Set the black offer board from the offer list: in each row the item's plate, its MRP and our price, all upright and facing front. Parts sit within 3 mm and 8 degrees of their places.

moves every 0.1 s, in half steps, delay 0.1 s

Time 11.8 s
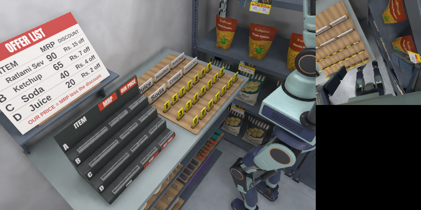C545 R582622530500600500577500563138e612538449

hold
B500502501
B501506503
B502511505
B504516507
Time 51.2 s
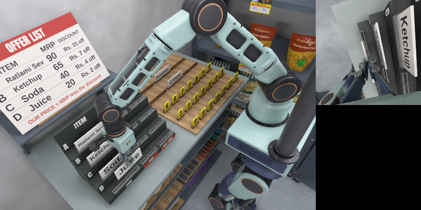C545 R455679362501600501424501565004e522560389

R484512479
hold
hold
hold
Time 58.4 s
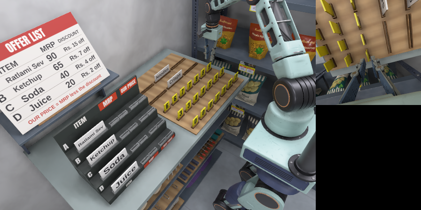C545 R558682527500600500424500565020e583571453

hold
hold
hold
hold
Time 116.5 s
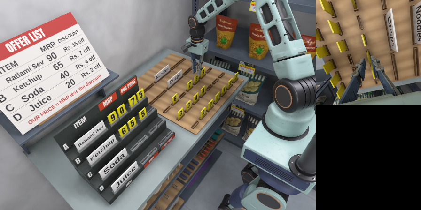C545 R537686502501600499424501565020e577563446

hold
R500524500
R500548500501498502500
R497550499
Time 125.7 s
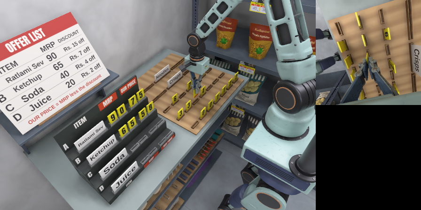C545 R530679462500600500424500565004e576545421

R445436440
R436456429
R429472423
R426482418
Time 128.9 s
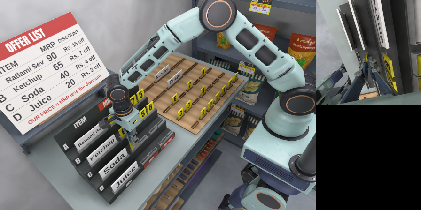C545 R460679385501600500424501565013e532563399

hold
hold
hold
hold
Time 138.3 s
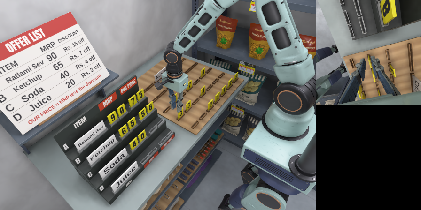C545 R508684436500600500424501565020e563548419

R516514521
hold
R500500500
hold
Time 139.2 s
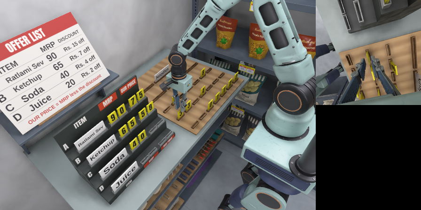C545 R510690438501600500424501565020e562550421

R500534500500500500480
R502518499
R499508498
hold
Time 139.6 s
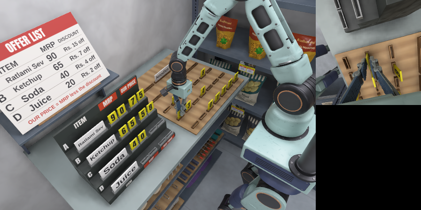C545 R510696438501600500424501565007e558554424

hold
R500500500
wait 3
R500460500
R499420498
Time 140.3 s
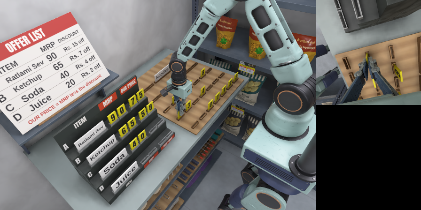C545 R510696438501600500424501565004e558554423

R485406483
R466414465
R448424449
R438434438
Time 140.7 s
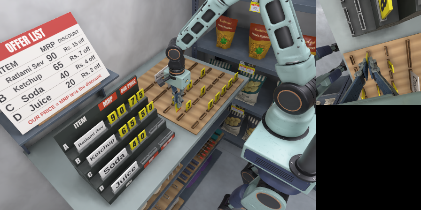C545 R506678435500600500424500565004e565546415

R430452431
R426472426
R425490425498498501500
R432504430
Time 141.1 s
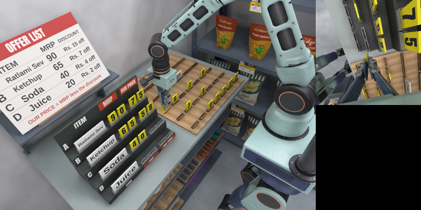C545 R489666418501600500424501565004e558546408

R447514443
R460516457
R479510479
R493504494
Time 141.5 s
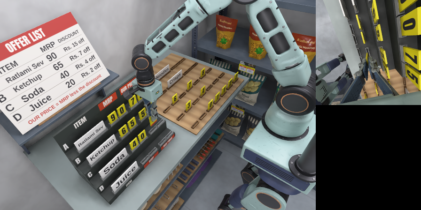C545 R479669407501600500423501564004e551550407

hold
hold
R500522500500502500500
R502542499
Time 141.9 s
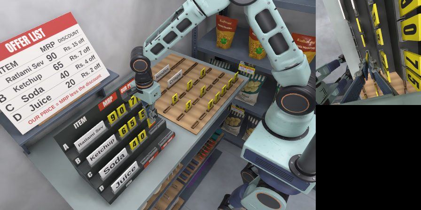C545 R478670407500600500424500564004e550551407

R500542500
R500530500500500500500
R502518499
R500512500500500500514
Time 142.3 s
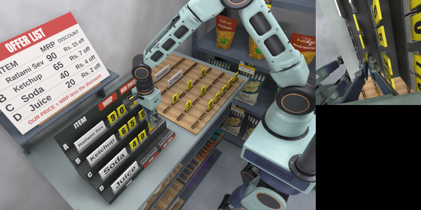C545 R478678407501600500424501565004e546553409

hold
hold
hold
hold
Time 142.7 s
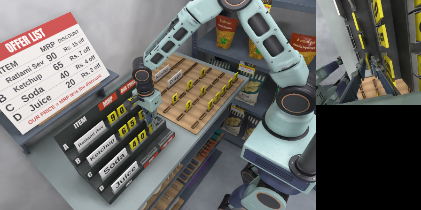C545 R478679407501600500424501565020e546554409

hold
R500476500
R504452503
R520448515
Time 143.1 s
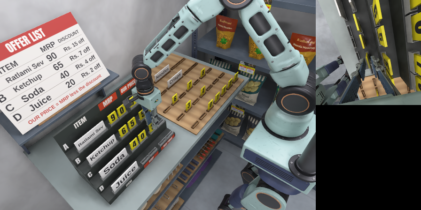C545 R478674407501600500424501565020e549552408

R538458529
R551476547
R560494562
R556512578
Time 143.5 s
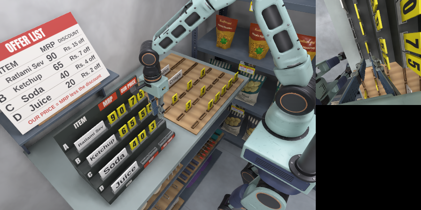C545 R487668414501600500424501565020e556547408

R550522587
R543530597
R536534600
R527536600
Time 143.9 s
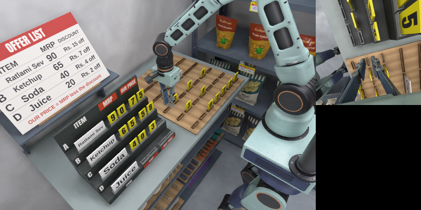C545 R498673434501600499424501565020e562547414

R521538603e503530558
R516538596
R516536585
R511532570503500501500
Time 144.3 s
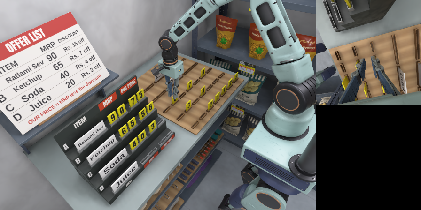C545 R503682458501600499424502565020e563555430

R507526552
R505514529
R502504508
hold
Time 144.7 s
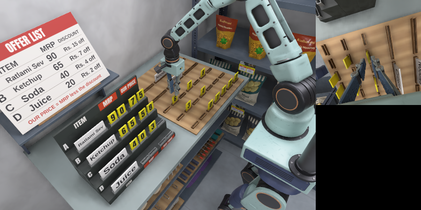C545 R504686465501600499424501565020e562559434

hold
R501524497
R500546496
R498548496
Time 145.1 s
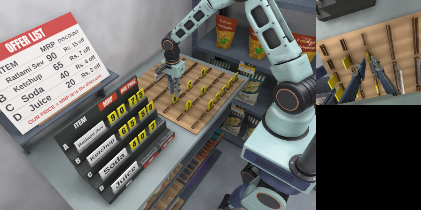C545 R505690465501600500424501565020e562559434

R500534500500500500480
R502518499
R500506500
hold
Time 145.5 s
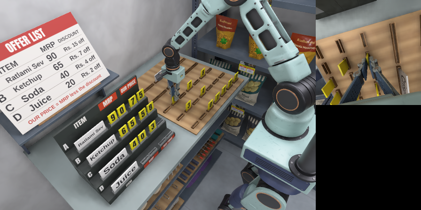C545 R505696464501600500424501565005e559563437

R500500500
hold
hold
R500460500
R498420496
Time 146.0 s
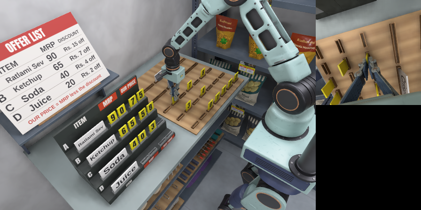C545 R505696464501600500424501565004e559563437

R496412478
R491430458
R484442437
R480450419
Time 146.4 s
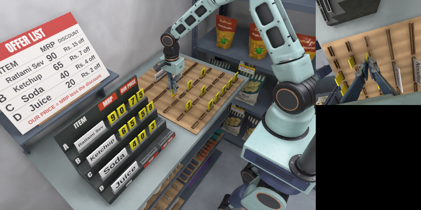C545 R503678458500600500424500565004e564552426

R475458408
R472466403
R469474402
R468482407
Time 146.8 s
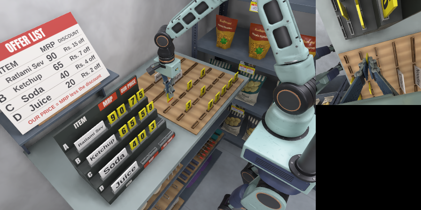C545 R497669438501600500424500565004e564546415

R466490414
R464498424
R464508442
R468516455
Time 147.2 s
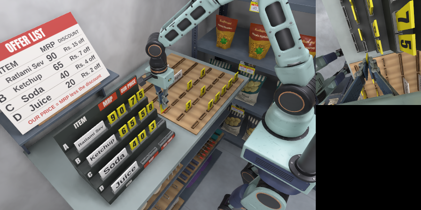C545 R490667421501600500424501565004e560546411

R481512478
R495504494499500503500
hold
hold
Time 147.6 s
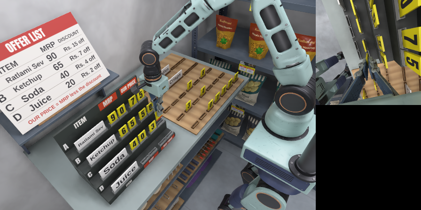C545 R486669415501600500424501565004e556548410

hold
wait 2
R498500501
hold
hold
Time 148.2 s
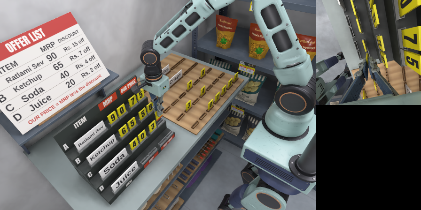C545 R486669416500600500424500565004e557548410

hold
R502520499499500498500
R503542501501500497500
R500542500
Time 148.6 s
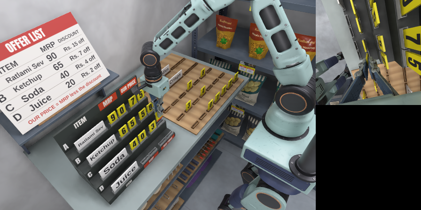C545 R486674416501600500424501565004e554550411

R500530500
R502518499500500500500
R500512500500500500514
hold
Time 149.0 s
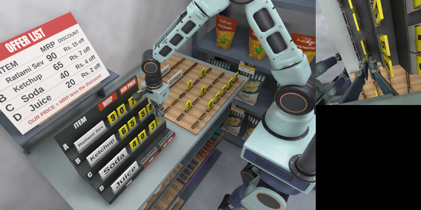C545 R486679416501600500424501565007e552551412

hold
hold
hold
hold
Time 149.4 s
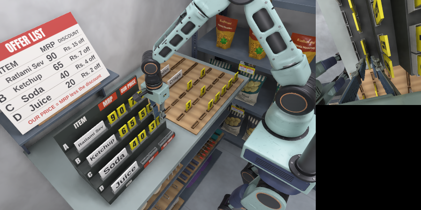C545 R486679416502600500424501565020e551552412

hold
hold
hold
R500476500
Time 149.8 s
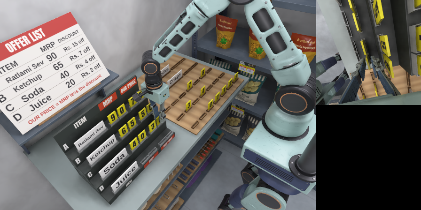C545 R486679416502600500424501565020e551552412

R504452503
R518448516
R539460531
R557474546
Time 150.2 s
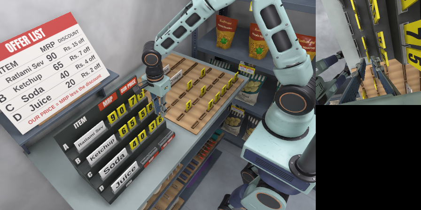C545 R489670418501600500424501565020e557548410

R570486556
R582498563
R587506568
R587510568
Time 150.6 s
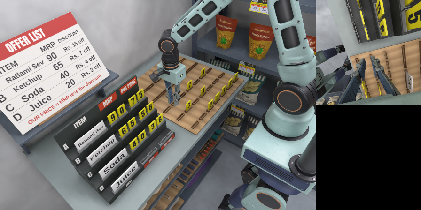C545 R507668432501600500424501565020e571542410

R587512568
R587516568
R588518569
R589520567
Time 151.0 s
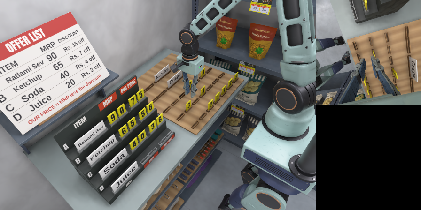C545 R527671447501600499424501565020e579540412

R589520567
R586520566500500500500
R586520566
R586520566
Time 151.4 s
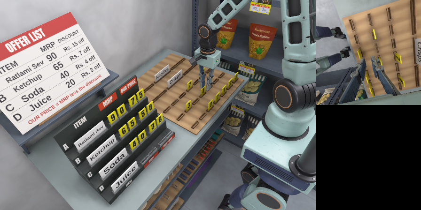C545 R546675461500600499424501565020e586541417

R587522568
R586524566
R584522567
R578522563
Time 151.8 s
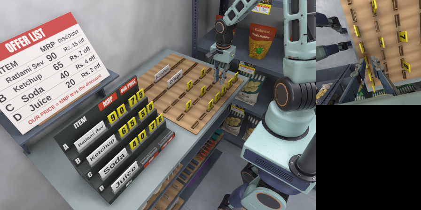C545 R565680476500600499424501565020e593545425

R574524558
R560522547
R544518537
R523510520
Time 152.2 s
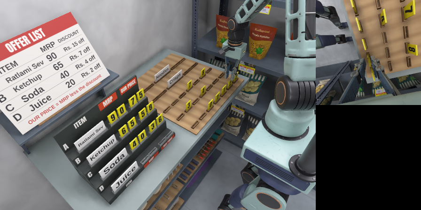C545 R579685486500600499424501565020e599549433

hold
R500500500
hold
R498504501
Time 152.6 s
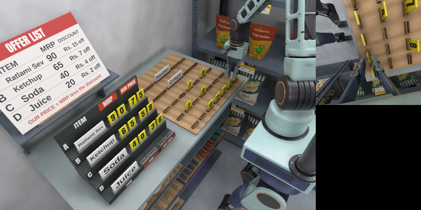C545 R580686487501600499424501565020e599549433

R497526499
R498546496
R499546498
R500534500501500502480
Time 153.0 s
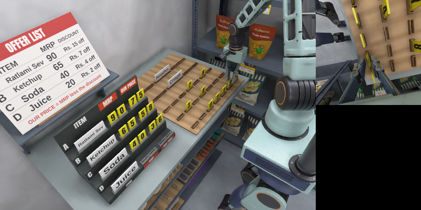C545 R579693487501600499424501565020e598553438

R500520500
hold
hold
hold
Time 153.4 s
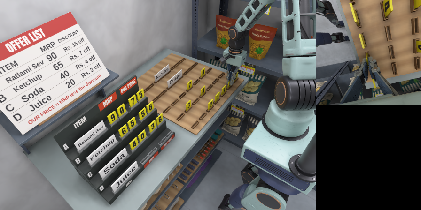C545 R579696487500600499424501565004e598554440

R500460500
R496420500
R476412496
R454424491
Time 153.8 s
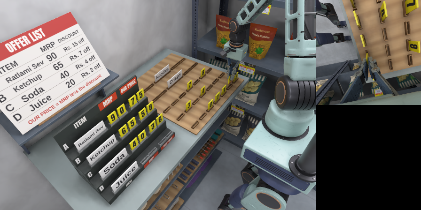C545 R579685487500600500424500565004e599550434

R434440476
R424454456
R419468441
R419480430
